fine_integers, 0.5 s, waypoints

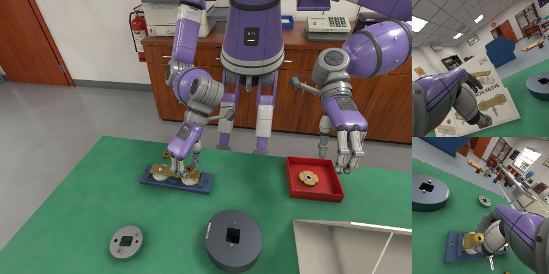R 524 -122 64, 0 0 -100, 87 -49 0, 19, tips 14 28 124, 24 62 125, 7 62 125, -10 43 55. L 529 218 172, 42 3 -91, -88 -22 -41, 66, tips 15 -6 124, 24 -87 126, 6 -87 125, -10 -40 66. Base. Camera 912 40 534, -74 -20 -65, -22 97 -5
52374,-12156,6446,-27127,-15814,57,1906,1406,2777,12441,2410,6185,12474,669,6180,12506,-986,4281,5536,52931,21758,17218,-22045,17514,-4614,6629,1474,-592,12424,2392,-8746,12558,595,-8696,12518,-992,-4013,6553,0,0,0

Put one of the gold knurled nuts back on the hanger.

52384,-12352,6439,-30837,-6510,-23,373,1660,4583,11936,2297,5649,12314,569,5271,12159,-983,4261,5575,52961,21765,17197,-22045,17518,-4621,6615,1476,-600,12426,2387,-8726,12556,590,-8644,12518,-993,-4029,6526,-8,0,0
